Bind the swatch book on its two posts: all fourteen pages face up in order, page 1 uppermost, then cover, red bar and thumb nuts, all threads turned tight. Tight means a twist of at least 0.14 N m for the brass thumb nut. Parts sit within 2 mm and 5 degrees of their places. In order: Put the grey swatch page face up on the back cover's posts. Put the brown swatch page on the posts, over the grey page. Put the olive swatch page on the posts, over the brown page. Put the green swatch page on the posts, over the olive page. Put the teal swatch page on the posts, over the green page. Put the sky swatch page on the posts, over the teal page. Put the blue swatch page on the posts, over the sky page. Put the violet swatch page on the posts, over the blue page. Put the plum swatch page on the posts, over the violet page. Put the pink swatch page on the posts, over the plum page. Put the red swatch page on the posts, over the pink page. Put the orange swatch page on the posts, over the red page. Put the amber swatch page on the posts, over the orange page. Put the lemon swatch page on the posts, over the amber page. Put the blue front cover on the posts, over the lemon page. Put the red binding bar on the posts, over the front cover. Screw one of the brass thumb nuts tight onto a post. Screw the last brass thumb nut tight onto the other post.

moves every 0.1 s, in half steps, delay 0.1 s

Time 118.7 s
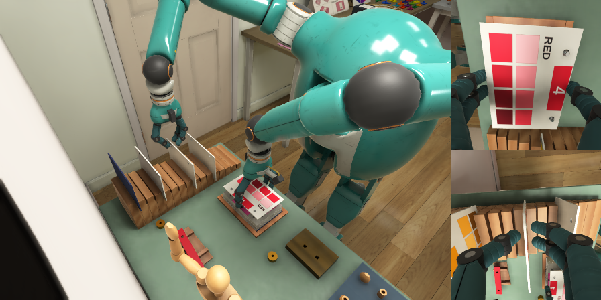C543 R458637407500600499579501561013t500484645i512515646m488515646e475544472 L521661376499600499422498437101t500562645i512444646m488444647e555552333

R500504500
hold
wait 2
Rt500503500i500496500m500495500 L500502500
L500504500
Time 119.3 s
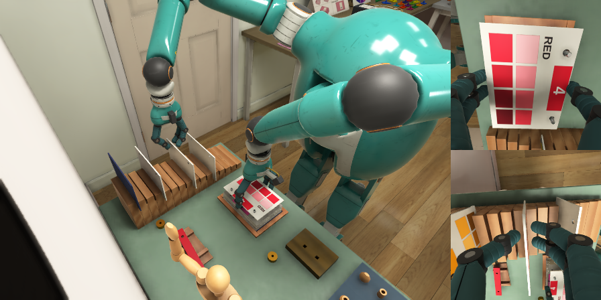C543 R458638407500600499579501561013t500484645i512515646m488515646e475545471 L521662376499600499422498437101t500562645i512444646m488444647e554553333

L500514500
Rt500503501i500496500m500495500 L498524501
Rt500503501i500496500m500495500 L500526500
Rt500504500i500496500m500495500 L500520500
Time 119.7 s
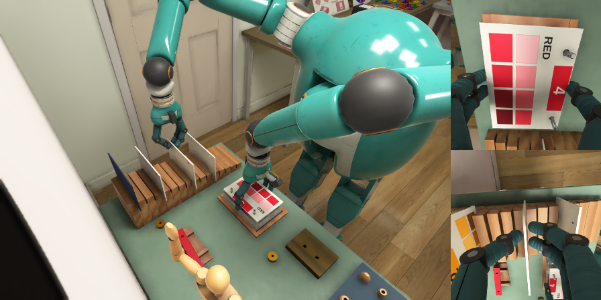C543 R458638407500600499579501561006t500487645i512511646m488510647e475545471 L521665376499600499422498437101t500562645i512444646m488444647e554555333

Rt500505500i500496500m500495500
Rt500501500i500496500m500499500
Rt500510495i500494497m500492496 L500502500
Rt500519489i500487493m500485492
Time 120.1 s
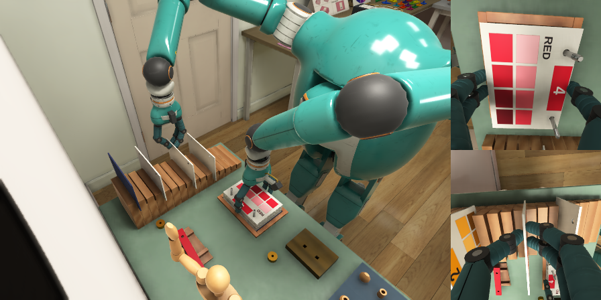C543 R458638407500600499579501561000t500490646i512507647m488507647e475545471 L521667376499600499422498437101t500562645i512444647m488444647e553557333

R500500500t500526483i500482489m500479488 Lt500495501i500504500m500504500
R500492500t500525485i500482490 Lt500498500i500501500m500501500
R500482500 Lt500501500i500499500m500499500
R500462497 L500500500t500502500i500498500m500498500
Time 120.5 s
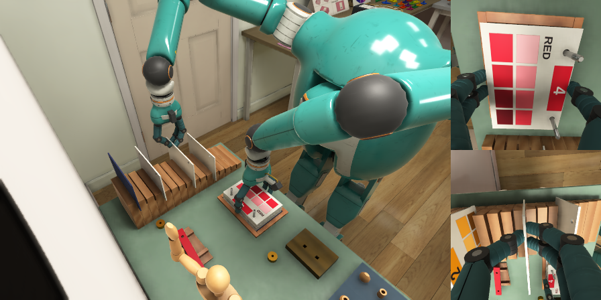C543 R458637407500600499579501562000t500492644i512506645m488506646e475545472 L521667376499600499422498437102t500563645i512444646m488444646e553557333

R503442493 L500496500t500503500i500497500m500496500
R507418490 L500486500498500501500t500504500i500495500m500495500
R511406487 L498474501498500504500t500506500i500489500m500490500
R513406484502502499500 L498460504494502509500t500504500i500491500
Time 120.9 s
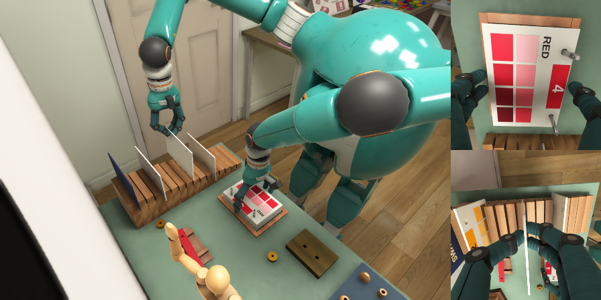C543 R459622406500600499579501562000t500492644i512506645m488506646e477540474 L520665376498600498422497437110t500567645i512440646m488440647e553556333

R515418480504502495500e511468485 L496448505490504514500t500501500m500494500
R523448474510504486500e504478460 L493442507485504520500
R533482467514506478500e497492441 L493442510481506526500
R538508461517506473500 L493442510481506528500
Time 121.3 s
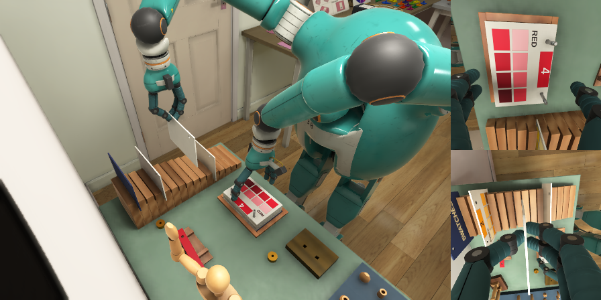C543 R465608400510599505580489559000t500492644i512506645m488506646e479534467 L519652378482598488422479441120t500569645i512432646m488432647e555541340

R539518458518506470500 L491438509479506529500
R540524457520508469500 L493442510479506529500
R541526458521508468500 L491442511481506528500e512450551
R541526458520508469500 L487444506481506528500
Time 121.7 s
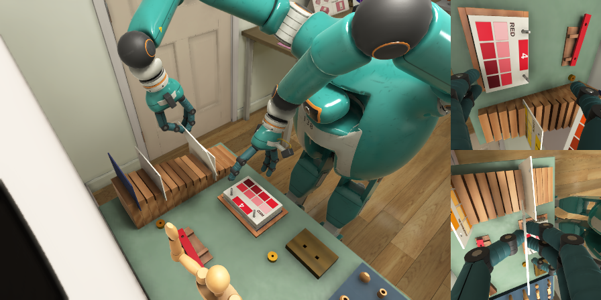C543 R474612391533593518577462551000t500492644i512506645m488506646e477540449 L516639380461589476427454449120t500569645i512432646m488432647e557529350

R541526458520508469500 L485450503478506528500
R541526461521508471500 L475462496478506528500
R538524463517506473500 L464472487481506528500
R529518472512504479500 L457482481483506527500e489506530
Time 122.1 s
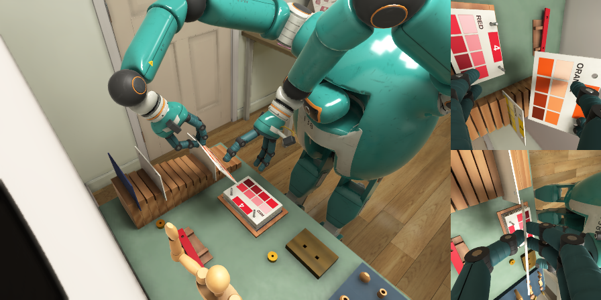C543 R484617382554579528569439540000t500492644i512506645m488506646e477551433 L510629379442574466437432461120t500569645i512432646m488432647e558525358

R517512483508504487500 L457490481483506524500
R507504493 L465492486487504519500
L480496492492502513500e490516493
R500500500500500500500 L492498496
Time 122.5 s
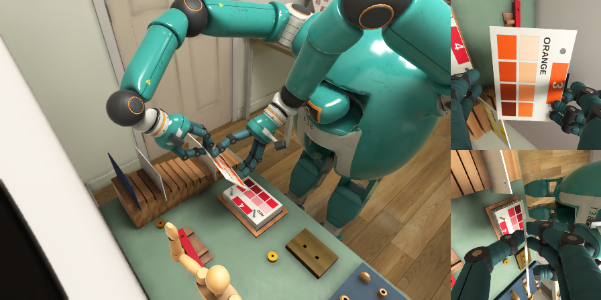C543 R486619380559575530566434537000t500492644i512506645m488506646e478554429 L503627376431561461447421470120t500569645i512432646m488432647e555528361

hold
hold
hold
L491508494502500499500t500494500i500505500m500504500
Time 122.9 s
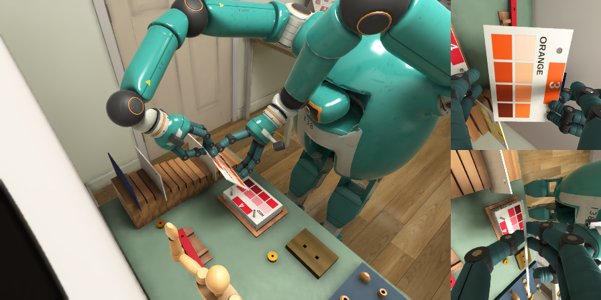C543 R486619380559575530565434537000t500492644i512506645m488506646e478555429 L503627375430560461448420471120t500569645i512432646m488432647e555529361

L481516491503500498500i500506500m500505500
L484512492503500498500m500505500
Rt500523486m500479488 Lt500497500i500505500m500505500
Li500505500m500505500
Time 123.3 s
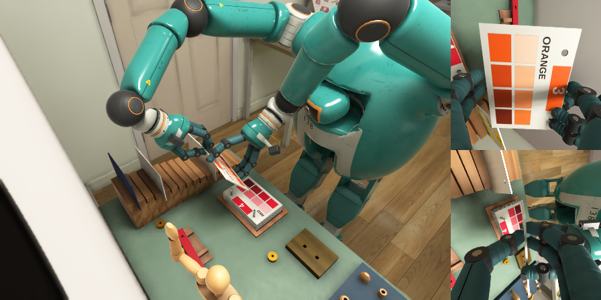C543 R486619380559575530565434537000t500492644i512506645m488506646e478555429 L500629374431562462446421469108t500563645i512438646m488438647e554531358

Lt500498500i500505500m500505500
Lt500497500i500506500m500505500
Lt500500501i500501500m500505500
Li500501500m500501500
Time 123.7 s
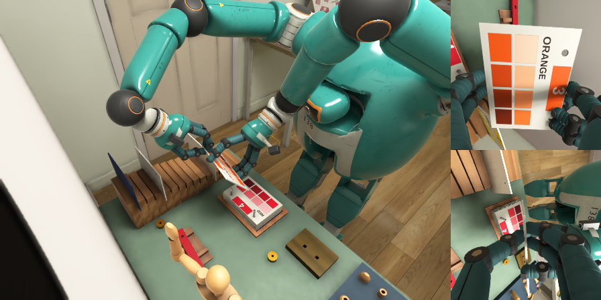C543 R486619380559575530565434537000t500492644i512506645m488506646e478555429 L500629374431562462446421469103t500562645i512442646m488442646e555531358

Lt500495502i500504501m500502501
Lt500493501m500502501
Li500505501m500505501
Rt500518491i500486494m500484492
Rt500506497i500495498m500494497 Li500506500
Rt500499500i500501500m500501500
Rt500498500i500502500m500502500
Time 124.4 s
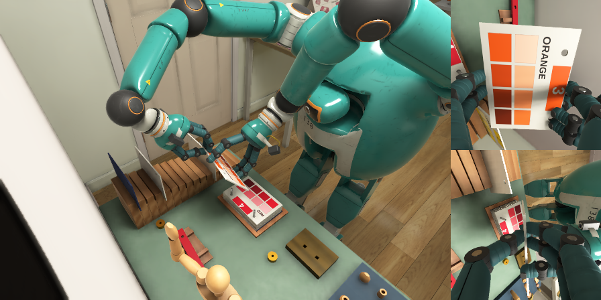C543 R486619380559575530565434537000t500491645i512506646m488506646e478555429 L500629374431562462446421469101t500561646i512443646m488442647e555531358

Rt500497500i500503500m500503500 L500500500
R493494500t500496500i500504500m500504500 L503502500
R483486500t500494500i500506500m500507500 L506506498502500499500
R467480502496500505500t500496500 L513512498504498492500
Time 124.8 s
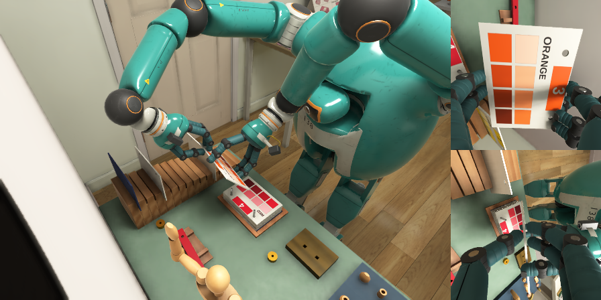C543 R485618380559575530565434537005t500487645i512510646m488510646e478555429 L500630374431562462446421469101t500561646i512443646m488443647e554531358

R453480506494498512500 L520518498508496487500
R440486513487494519500 L524522500514496478500e508496480
R432498519483492527500 L526524501517494473500e510494476
R426500521480492531500 L522522504521492471500e511496470
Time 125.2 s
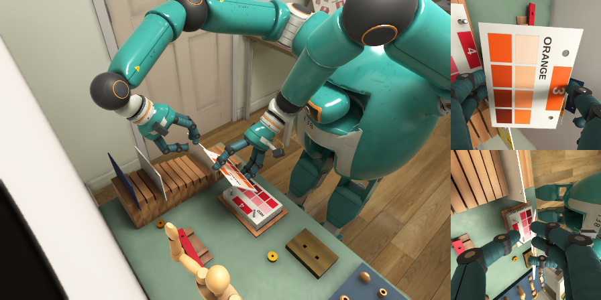C543 R474615382549583526571444543013t500484645i512514646m488515646e478552431 L505634374441573466438431462101t500561646i512443646m488443647e555531355

R427504522480492531500 L523526505522492469500e508502467
R426502521480492531500 L524524503520494469500
R427504522479492529500e495476548 L524524503520494469500
R427502522479492529500 L522524504520494469500
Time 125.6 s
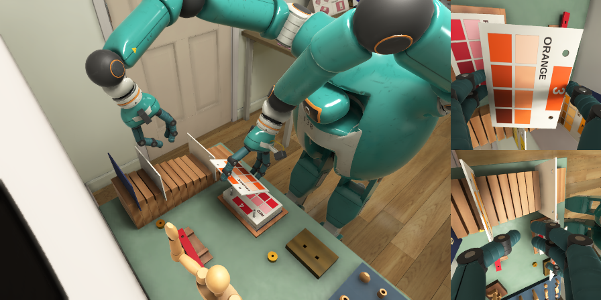C543 R457616386527595515578469554013t500484645i512514646m488515646e476547441 L511640375461589475427454450101t500561646i512443646m488443647e557531348

R430506523480492531500 L524526503521492468500
R438514520483494527500i500501500 L524528503521492468500
R447518515486494522500 L523524501521494471500
R467530509492496516500 L523528501519494472500
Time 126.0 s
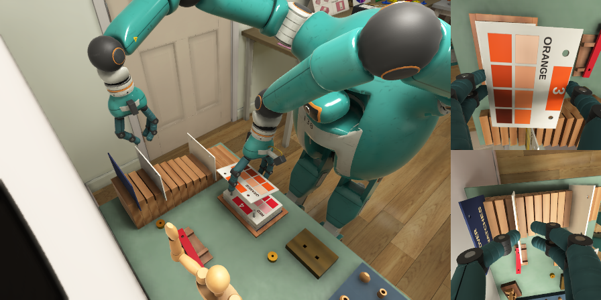C543 R442618391506600502580494560013t500484645i512514646m488515646e475543451 L516646375484598488422480440101t500561646i512443646m488443647e557536340

R485538503496498508500 L518532502515494477500
R496534501 L513538501511496485500
R498522501 L506538501506498491500
R500512500 L503532500
